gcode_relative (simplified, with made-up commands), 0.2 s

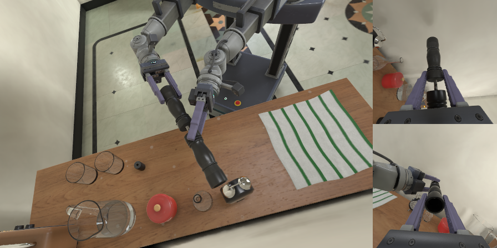R 729 54 296, 52 85 0, 80 -49 35, 40. L 806 177 295, 96 26 0, 0 -1 100, 40. Camera 909 320 723, -27 -37 -89, -52 83 -20

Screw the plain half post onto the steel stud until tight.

T1 G91 G1 X-0.6 Y0.0 Z0.2 A14.3 B21.5 C2.7 S30.6
T2 G91 G1 X0.0 Y0.0 Z0.0 A0.0 B0.0 C0.0 S30.0
